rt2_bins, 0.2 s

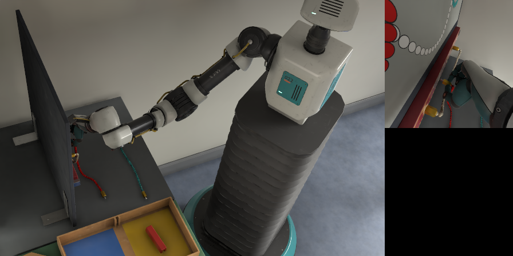R 530 -539 205, 40 -14 -90, -50 -86 -9, 2, tips 18 34 106, 18 57 108, 7 46 62, -10 43 56, -22 42 51. Base. Camera 1317 264 1681, -58 -27 -77, -56 82 13

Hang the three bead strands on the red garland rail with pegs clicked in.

0 130 126 128 128 128 128 254 128 128 128 128 128 128 128 128 128 128 128 128 128 128 128 128 128 128
